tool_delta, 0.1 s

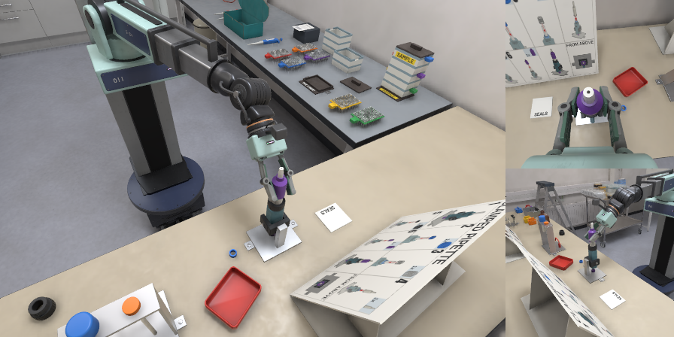R 75 479 388, 32 65 -69, -91 0 -42, 34. Base. Camera 681, 2 72 69, 100 -3 0

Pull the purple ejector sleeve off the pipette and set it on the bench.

R500500500500500500488 B500500500
